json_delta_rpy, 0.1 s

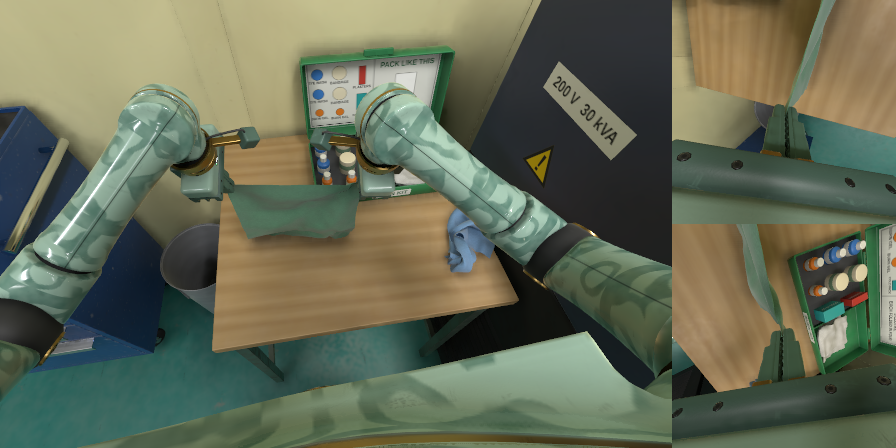R 467 -139 262, 40 0 -92, 91 -14 40, 2. L 516 111 252, 33 -10 -94, -93 13 -35, 2. Base. Head -11 56. Camera 105 -14 687, 55 -11 -83, -20 -98 0

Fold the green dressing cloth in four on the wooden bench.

{"right": {"position": {"x": -6.4, "y": 1.1, "z": -3.0}, "grip": 0.04}, "left": {"position": {"x": -6.9, "y": 1.1, "z": -2.6}, "grip": 0.04}}
